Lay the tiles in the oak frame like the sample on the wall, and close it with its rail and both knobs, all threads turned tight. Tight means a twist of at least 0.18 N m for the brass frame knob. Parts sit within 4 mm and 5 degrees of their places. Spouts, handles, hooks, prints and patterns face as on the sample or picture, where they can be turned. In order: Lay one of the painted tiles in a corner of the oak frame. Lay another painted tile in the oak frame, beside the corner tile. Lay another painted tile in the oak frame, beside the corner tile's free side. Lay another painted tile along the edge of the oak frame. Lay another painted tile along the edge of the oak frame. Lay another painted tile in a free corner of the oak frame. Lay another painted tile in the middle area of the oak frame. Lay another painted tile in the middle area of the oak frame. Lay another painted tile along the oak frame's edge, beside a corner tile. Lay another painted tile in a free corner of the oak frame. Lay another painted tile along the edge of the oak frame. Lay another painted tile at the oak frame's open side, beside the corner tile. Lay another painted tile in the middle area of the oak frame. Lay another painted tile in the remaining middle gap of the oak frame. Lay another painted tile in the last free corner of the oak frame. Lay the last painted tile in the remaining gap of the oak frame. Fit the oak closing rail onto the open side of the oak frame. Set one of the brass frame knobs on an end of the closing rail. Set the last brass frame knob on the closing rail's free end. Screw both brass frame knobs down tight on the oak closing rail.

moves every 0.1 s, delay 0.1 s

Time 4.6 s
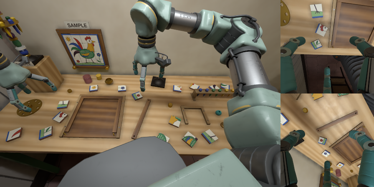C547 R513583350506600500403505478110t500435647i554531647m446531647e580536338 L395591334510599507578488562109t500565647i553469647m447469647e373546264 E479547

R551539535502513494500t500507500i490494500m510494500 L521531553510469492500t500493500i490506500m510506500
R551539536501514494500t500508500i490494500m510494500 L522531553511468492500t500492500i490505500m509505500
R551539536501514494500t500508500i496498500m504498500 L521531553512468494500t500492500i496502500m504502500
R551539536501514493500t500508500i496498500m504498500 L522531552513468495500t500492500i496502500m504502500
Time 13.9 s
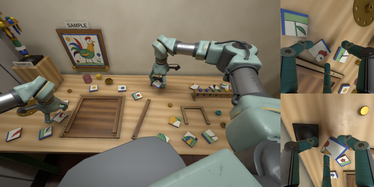C547 R527616384508599511446513417056t500467646i533518648m466518648e581550339 L386628335463591516416460536076t500547647i540477646m460477646e374560265 E479547

R439498479499446500500i489499498m512499498
R438498478499446500500m513499498
R438499476499446500500i488498497m513498497
R438501476498446500500i487497497m514498497
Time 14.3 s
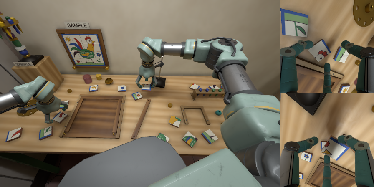C547 R506616377500599512507512401057t500467646i533519648m467519648e569548342 L386628335463591516416460536076t500547647i540477646m460477646e374560265 E479547

R438504474498445500500i486497496m515497496
R438506472499445500500i485497496m516497496
R437510470499445500500m517496496
R437515469499446500500i484497495m517496495
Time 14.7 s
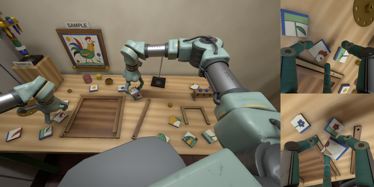C547 R484618368494599508566510425056t500467646i533518648m467519648e553549344 L386628335463591516416460536076t500547647i540477646m460477646e374560265 E479547

R438522468499447499500i483497495m518496495
R442528469500450499500i482497495
R452527473500458500500i481497495m519496494
R464522479500469500500m520496494
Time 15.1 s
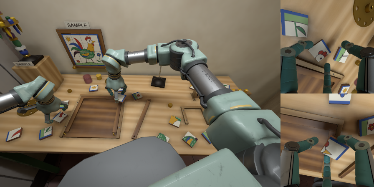C547 R463626358492600502597508477055t500467646i533517647m467518647e534553343 L386628335463591516416460536076t500547647i540477646m460477646e374560265 E479547

R480512488500482500500i480496495m521495494
R492505494i479496494m521496494
Ri478496494m522496493
R501498499500500501500
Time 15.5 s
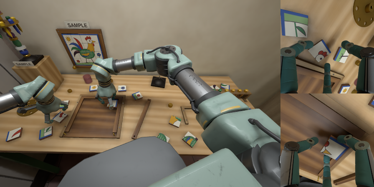C547 R456631354492600500600508499055t500467646i533517647m468517647e528555341 L387628335463591516416460536076t500547647i540477646m460477646e374560265 E479547

Ri477496493m523496493
R501499499i487498497m513499497 L501499500
R500502499500501501500t500504499i490497497m510497497 L499505501
R500505500500502502500t500508498i486494496m513495496 L496512503
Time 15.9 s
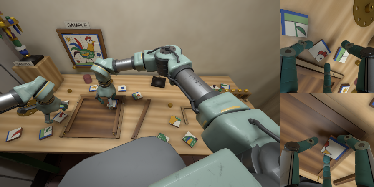C547 R456631354492600500600508499055t500467646i533517647m468517647e528555342 L386628335463591516416460536076t500547647i540477646m460477646e374560265 E479547

R500508500t500512496i481491494m518491494 L495517503
R501510500m519492494 L495517503
R501509499 L497514502
R501507499t500501500i482496495m518496495 L498509501
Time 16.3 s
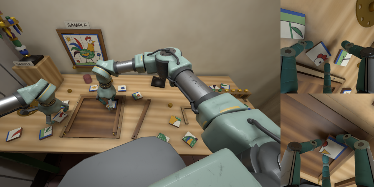C547 R455634354490599500599510497045t500479643i533512646m467512646e529558341 L385634336463592516416460536076t500547647i540477646m460477646e375564266 E479547

R501505499t500490504i493504500m506504500 L499504500
R502503499i492505500m507505500
Ri491505500m508505500
Ri491503500m509502500
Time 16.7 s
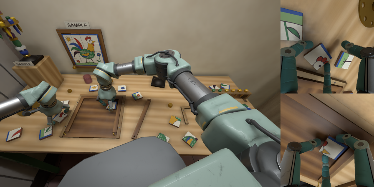C547 R455636354490599500599510497052t500471646i533514647m467514647e528559341 L384636337463591516416460536076t500547647i540477646m460477646e375565266 E479547

Ri489502499m511502499
Ri488502499m512502499 L501499499
Ri487503498m513502498
Rt500494500i491506498m510505498 Lt500496500i497502501m504502501
R502501499t500486500i499511498m502510499 L501500499t500488500i490506500m510506500
R502500499t500485500i501512498m499512499 L501501499t500488500m511506500
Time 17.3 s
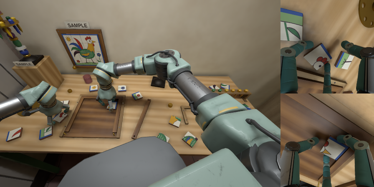C547 R455636354490599500599510497059t500464647i533519647m467519647e528559342 L384636337463592516416460536070t500543647i537479647m463479647e375565266 E479547

Ri502510498m498510499 L501502500t500498500i498501500m502501500
R503500499i503506499m497508499 Lt500497499i494503499m507503499
Ri502505499m497506499 Lt500493498i488506497m512506497
R502499499i504498500m497505499 Lt500488496i483508495m516508495
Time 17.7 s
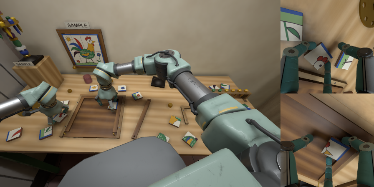C547 R455636354490600500599510497076t500454647i536529646m465528646e528559341 L384637337463592516416460536058t500535646i534483646m467483646e375566266 E479547

R501497499501500501500i504495501m496501500 L500499499t500491497
R501495499502500501500i503495501m496500500
R499493498506500501500i502496501m497495501 L501497499t500499500
R497493498510500500500m498495501 Li485503496
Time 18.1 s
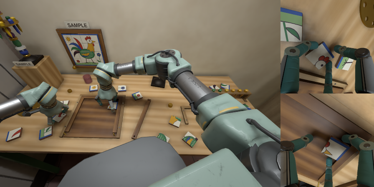C547 R455635354489599502599511497079t500453647i540525646m461528646e529558341 L384637336463592516416460536049t500527643i533487646m467487646e375566265 E479547

R496494499511500500500m499495501
R495494502510499500500
R498496509506500500500
R501498515 L501497500
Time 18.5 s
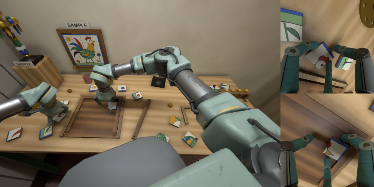C547 R454633355490598514599511499077t500453647i540523647m459524647e527556341 L384637337463591516416460536049t500527644i533487646m467487646e375566266 E479547

R504499518501500500500 L501492500
R505499517 L503484500500502500500
R504498512m501500500 L509475503500507500500
R502498508 L518468507500513499500
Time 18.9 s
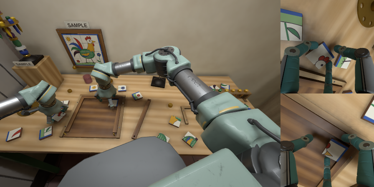C547 R454634361490598514599510499077t500453647i540523647m459523647e528556341 L385633337463592517417460538049t500527644i533487646m467487646e375563265 E479547

L528466513500519499500
R501496500 L537466518500524499500
R501492497 L545472522499528499500
R502486495 L550480524499530499500
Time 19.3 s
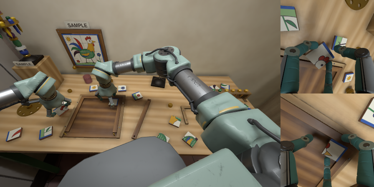C547 R454633362490598515599511499078t500453647i540523647m459523647e528556341 L395623343470592525429461558049t500527644i533487646m467487646e376557269 E479547

R504478495500501500500 L553487525498531499500
R510471497500502500500 L553493525499532499500
R527466498500504500500 L554497525499533499500
R547463498499506500500 L554501524499533499500
